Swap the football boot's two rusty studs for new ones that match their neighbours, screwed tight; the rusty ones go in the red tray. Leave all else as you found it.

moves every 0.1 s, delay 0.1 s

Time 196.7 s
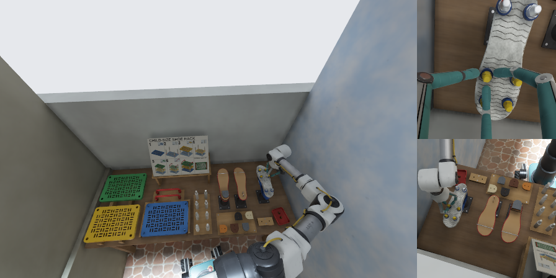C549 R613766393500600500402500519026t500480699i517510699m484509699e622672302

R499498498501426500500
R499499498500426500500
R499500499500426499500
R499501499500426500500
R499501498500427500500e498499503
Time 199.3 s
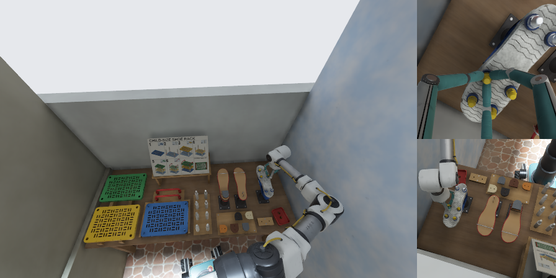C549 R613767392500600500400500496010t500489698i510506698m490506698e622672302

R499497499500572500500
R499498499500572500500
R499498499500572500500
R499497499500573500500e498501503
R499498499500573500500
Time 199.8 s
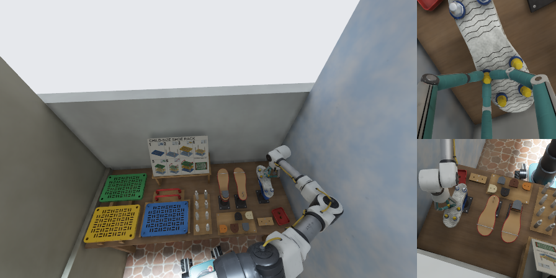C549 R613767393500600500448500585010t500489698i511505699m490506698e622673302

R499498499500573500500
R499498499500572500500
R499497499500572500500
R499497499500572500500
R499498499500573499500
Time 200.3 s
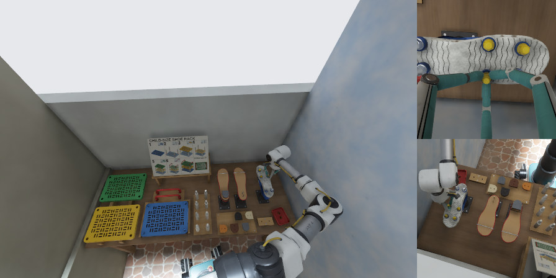C549 R613767393500600500549500587010t500488698i510505698m490506698e622674302

R499498499500573499500e498502502
R500498498500572500500
R500497498501572500500
R500498498500569500500t500506498i491497497m508494497
R499498499500554500500t500502499i497499499m503498499
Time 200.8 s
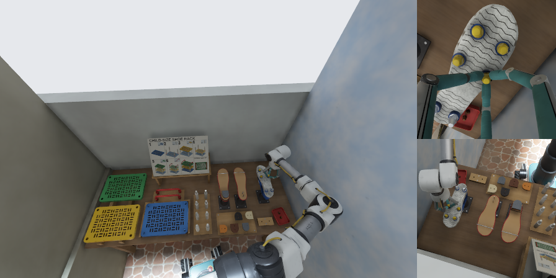C549 R613767393500600500600500501010t500489698i510505698m490506698e622674302

R499498499500535500500t500499500i501500500m499500500
R499498499500517499500t500499500i501501500m499501500
Rt500498500i501501500m499501500
R499498498500502500500t500498500i502502500m498501500
Rt500497500i503502500m497501500
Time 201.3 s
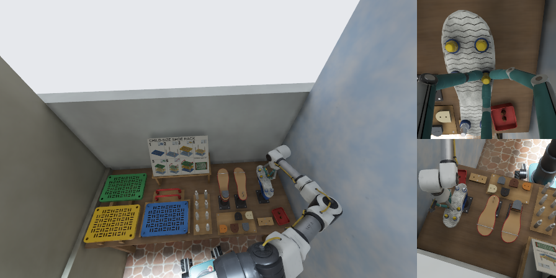C549 R613767393500600500587500451014t500486699i511506699m488507699e622674302

Ri503502500
Rt500497500i503502500m498501500
R499498499500493500500
R499497499500480500500t500498501i501501501m499501501
R499496499500463500500i501501501
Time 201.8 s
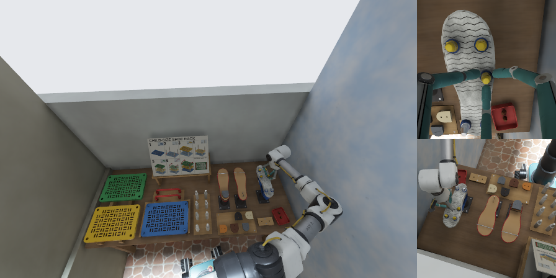C549 R613767393500600500588500452023t500482699i516509699m484508699e622674302

R499495498500447500500m499501500
R499495498501436500500
R499496498501431500500e500497502
R499498499500428500500e498498504
R499498499500428500500
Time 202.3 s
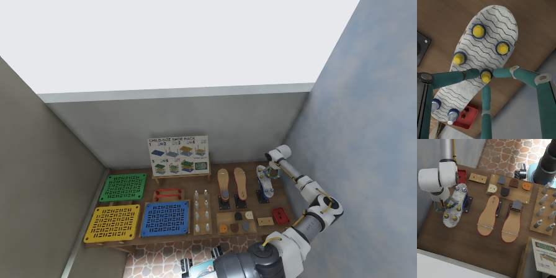C549 R613766393500600500597500523026t500481700i517510700m483510699e622674302

R499499499500428500500
R499499498500428500500
R499498498500427500500
R499498498500427500500
R499498499500427500500
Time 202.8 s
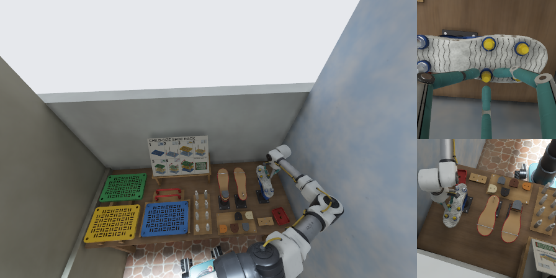C549 R613766393500600500527500596026t500481700i517510700m483510699e622673302

R499499498500428500500
R499499498500428500500
R499498498500428500500
R499498499500428500500e498498504
R499498499500428500500
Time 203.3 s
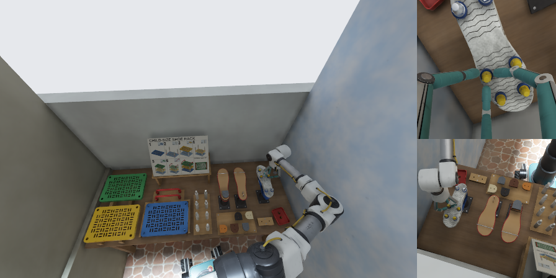C549 R613766393500600500430500571026t500481700i517510700m483510699e622673302

R499498499501428500500
R499498498501427500500
R499498498500427500500
R499498498500427500500
R499499499500428500500
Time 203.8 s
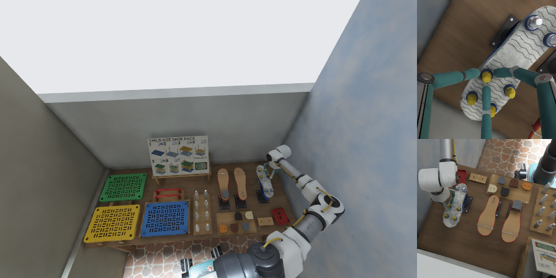C549 R613766393500600500404500473026t500481700i517510700m483510699e622672302

R499500499500428500500
R499501499500428500500
R499501498500428500500
R499501498501438500500t500505500i495497500m504498500
R499500498501456500500
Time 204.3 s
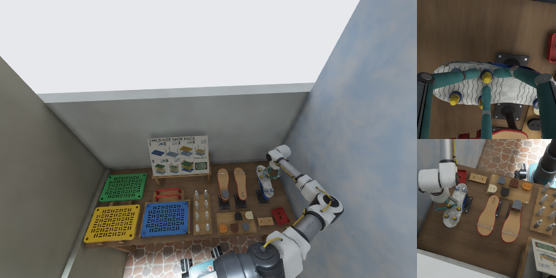C549 R613766393500600499476499403026t500481700i517510700m483510699e622672303

R500499498501475500500t500505500i495497500m504498500
R499498499500489500500t500504500i496498500m504498500
R499498499500496500500t500501500i499499500m500499500
Rt500505498i494496497m505497498
Rt500509497i489493495m510494496
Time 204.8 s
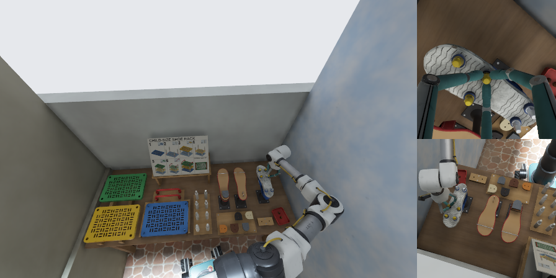C549 R613767393500600500516500401013t500487700i511507700m488507700e622672302

Rt500509497i488493495m511493496
R499498498500502500500t500506498i491494497m508495497
R499498498500513500500
R499498498500527500500e498500504
R499498498500545500500i491495496
R499498499500559500500
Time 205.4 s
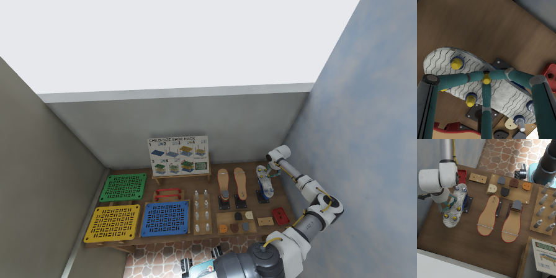C549 R613767393500600500504500400010t500489699i510505699m490507699e622672302

R499498499500568500500
R499498499500571500500
R499498499500572500500
R499498499500572500500t500507498i488495496m508493497
R499498499500573500500t500506498i489496496m506494497
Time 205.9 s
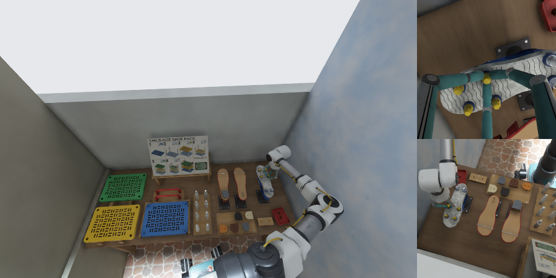C549 R613767393500600500422500438010t500489699i510505699m490507699e622672302

R499498499500573500500e498501503
R499498499500573500500t500507498i488496496m508493497
R499498499500572500500t500509497i486495495m509492496
R499498499500572500500t500510496i485494494m510491495
R499498499500572500500
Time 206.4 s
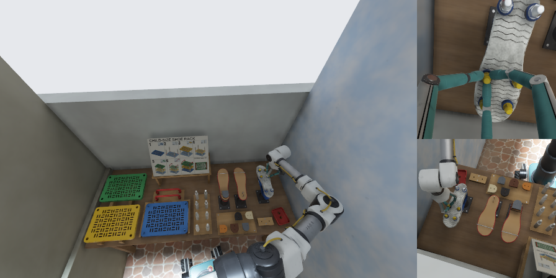C549 R613767393500600500407500538010t500489699i510505699m490506699e622673302

R499498499500573500500
R499498499500573500500m510492496
R500498499500573500500
R500498499500572500500e498502504
R500498499500572500500
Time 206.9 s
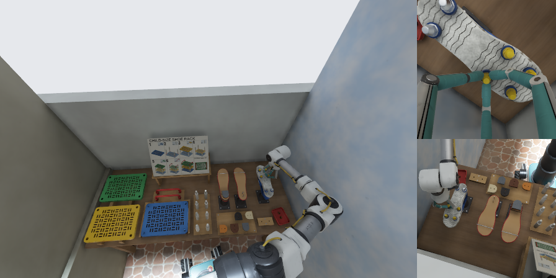C549 R612767393500600500488500599010t500489699i510505699m490506699e622674302

R500498499500572500500
R500498499500573500500
R500498499500573500500
R500498498500573499500
R500498498500572499500
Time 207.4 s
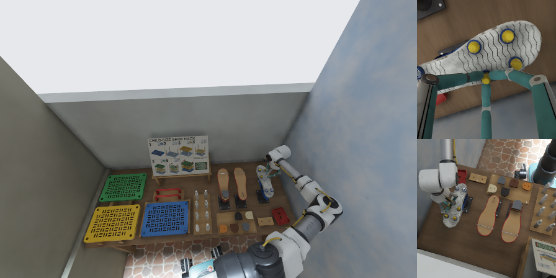C549 R613767393499600500580501559010t500489699i509505699m490505699e622674302

R499498498500572500500e499501501
R499498498500569500500t500507498i490496497m508495497
R500498498500554500500t500502499i497499499m503498499
R499498498500535500500t500499500i501500500m499500500
R499498498500517500500t500499500i501501500m499500500
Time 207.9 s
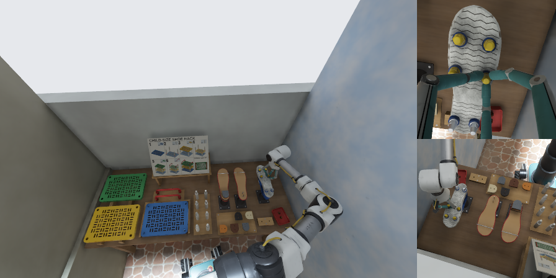C549 R613767393500600500593500464011t500488699i510505699m489506699e622674302

Rt500499500i501501500m498501500
Rt500498500i501502500m498501500
Rt500496500i503502500m497502500
Ri504502500
Rt500497500i503502500m498501500
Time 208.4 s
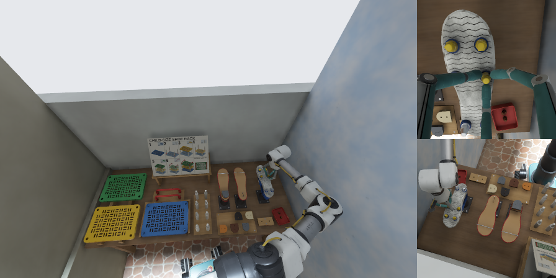C549 R613767393500600500587500451018t500484699i513507699m486508699e622674302

R499498499500493500500i502501500m498501500
R499497499500481500500i501501500
R499496499500464500500
R499495499501447500500
R499495498501435500500
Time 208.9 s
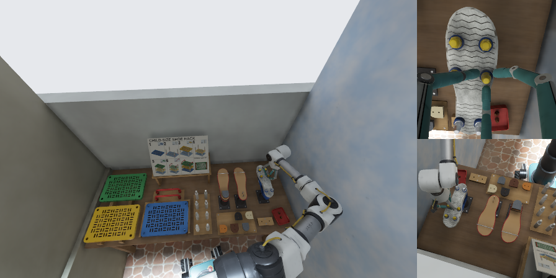C549 R613767393500600500595500468025t500481699i516509699m483509699e622674302

R499496498501430500500
R499498498500428500500
R499499499500427500500e498498503
R499499499500427500500
R499498499500427500500
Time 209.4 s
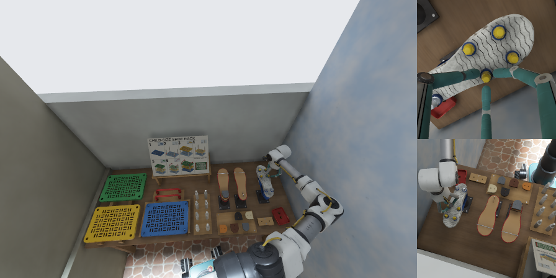C549 R613766393500600500579500562025t500481699i516509699m483509699e622673302

R499498498500428500500
R499498498500428500500
R499498498500427500500
R499498499500427500500
R499498499500427500500
